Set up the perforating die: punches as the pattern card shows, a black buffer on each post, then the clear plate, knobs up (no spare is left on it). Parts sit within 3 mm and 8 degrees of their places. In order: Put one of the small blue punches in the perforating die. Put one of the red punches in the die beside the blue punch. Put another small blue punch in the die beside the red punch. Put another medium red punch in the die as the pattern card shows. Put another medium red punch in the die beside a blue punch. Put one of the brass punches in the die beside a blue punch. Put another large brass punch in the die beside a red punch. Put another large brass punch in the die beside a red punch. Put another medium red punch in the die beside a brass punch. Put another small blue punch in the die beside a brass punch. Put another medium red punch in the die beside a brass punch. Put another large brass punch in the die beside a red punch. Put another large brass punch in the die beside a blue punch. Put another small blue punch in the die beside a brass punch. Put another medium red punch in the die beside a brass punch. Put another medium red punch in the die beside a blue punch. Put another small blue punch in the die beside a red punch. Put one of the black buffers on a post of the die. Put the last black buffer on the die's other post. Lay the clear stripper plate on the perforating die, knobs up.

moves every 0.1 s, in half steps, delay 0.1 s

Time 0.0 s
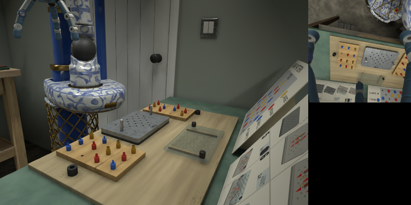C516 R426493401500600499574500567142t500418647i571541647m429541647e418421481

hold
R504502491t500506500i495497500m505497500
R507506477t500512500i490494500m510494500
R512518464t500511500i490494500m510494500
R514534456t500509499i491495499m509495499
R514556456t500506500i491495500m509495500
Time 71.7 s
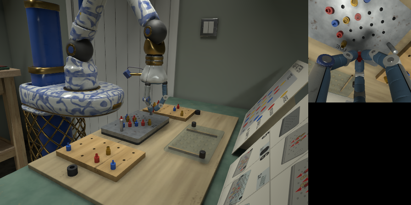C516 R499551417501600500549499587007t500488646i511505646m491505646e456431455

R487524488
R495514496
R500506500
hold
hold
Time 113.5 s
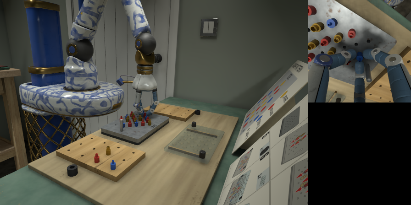C516 R492560431500600500549500587015t500485646i514508647m487508646e456430459

R506462502
R531458513500504500500
R563464526500508500500t500497500i502502500m497501500
R583478534500510500500t500493500i506504500m493504500
R591490537500510500500t500493500m494504500
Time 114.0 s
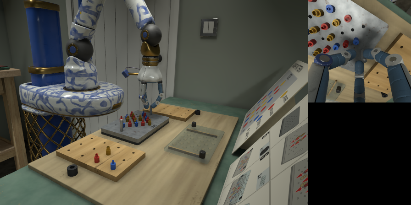C516 R499552434500600500552500586016t500484646i514508647m486508646e453428463

R593498538500510500500
R594500538500510500500
R594500538501510498500
R593500538501508498500e551534523
R593502538501508498500
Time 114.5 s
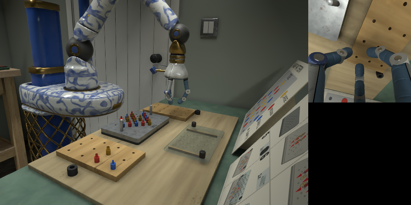C516 R524550444499600500560501580030t500477646i520512647m480512647e467435467

R590506539501510498500
R587514535499510497500
R576526531499510497500
R552534521501510498500
R526534511501510498500
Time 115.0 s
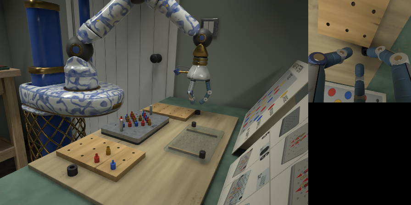C516 R548553454499600500567501575030t500477646i520512647m480512647e482448473

R507520503
hold
hold
hold
hold
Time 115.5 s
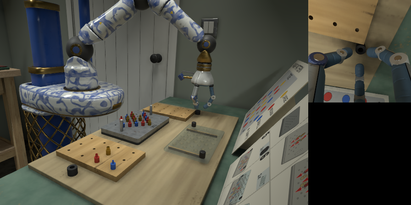C516 R551558456500600500570500572030t500477646i520512647m480512647e485452473

R498504504500490500500
R496510509500480500500
R495520507500478500500
R497526501500480500500t500502500i497498500m502499500
R500526500500488500500t500504500i495497500m504498500
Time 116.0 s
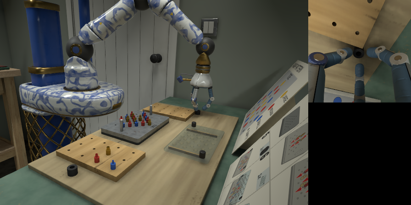C516 R551561457500600500560500580030t500477646i520512647m480512647e485452473

R500520500t500504500
Rt500504500i495497500m504498500
Rt500504500i495497500m504497500
Rt500504500i495497500m504497500
Rt500499500i500500499m502499500
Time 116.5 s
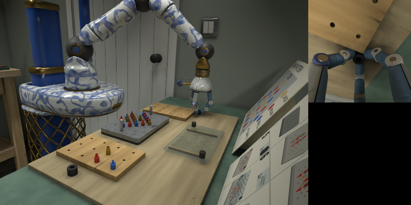C516 R551565457500600500557500582018t500482647i514508648m485509647e487454472

Rt500504498i494496496m505497497
R500498500t500508496i489493493m510494494
R500480500
R496458498500498500500i490494495
R482436491m508496496
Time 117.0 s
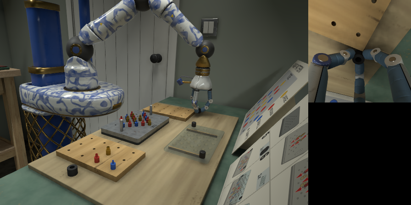C516 R551562457500600500557500582016t500482646i513507646m486508646e486453472

R466424484500496500500
R439438475t500509496m508495495e443444496
R417462466502496501500t500510496i489493494m510494495e440446493
R406482462t500511495i488492493m511493494
R401494457499496502500i487492493
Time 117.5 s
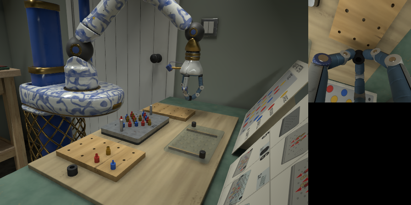C516 R536547451501600500554499584016t500483646i513507646m487508646e473440471

R402498460499496502500m511492494
R402500460499496502500
R403500458501496503500
R406500460501496503500
R420502468499496502500
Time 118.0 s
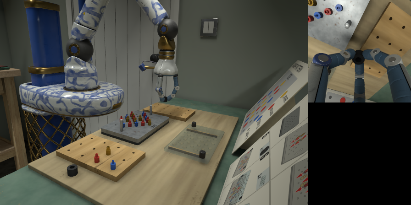C516 R510547439501600500551499586015t500483646i512507646m486508646e457430466

R443504477
R469506487499498502500
R491506496t500509496i490492495m510494495
R500504500t500508496i493493496m507495496
hold
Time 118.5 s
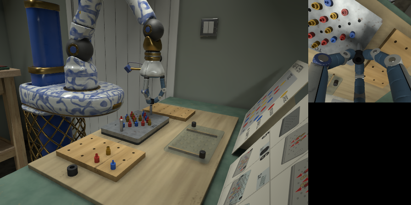C516 R499548435501600500549500587016t500483646i512507647m486508646e450427464

Ri492493495
hold
R500500500
R499504502
R499508502
R501510503
R499512502
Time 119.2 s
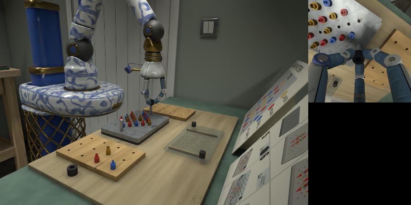C516 R499549435500600500549500587016t500483646i513507647m486508646e451427464

R500512500
R500512500
R500510500
R498510499
R500510500
